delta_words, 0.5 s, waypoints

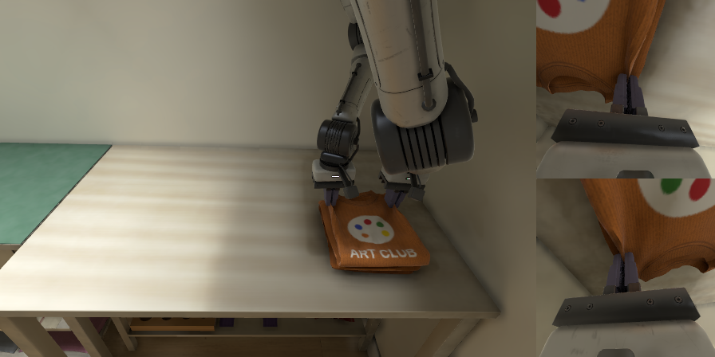R 336 456 568, -7 100 0, -100 -7 0, 3. L 174 457 571, 6 100 0, -100 6 0, 3. Base. Camera 1308, 2 57 82, 100 -3 0

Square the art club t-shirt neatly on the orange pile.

R down 3 away 3 tipaway 0 close 3 L down 2 away 2 tipaway 0 close 3 B500500500
